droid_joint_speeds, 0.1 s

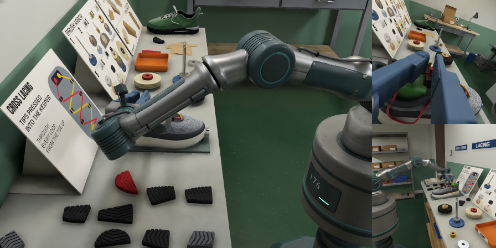R joints 2 65 54 -70 110 -55, 642 -245 1002, -49 -86 -12, -87 49 0, 10. Torso joints 118. Base. Camera 849 650 1502, -29 -79 -54, -94 34 2

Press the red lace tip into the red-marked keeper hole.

[0.00, 0.00, 0.00, 0.00, 0.00, 0.00, 0.89, 0.000, 0.000, 0.000, 0.00]
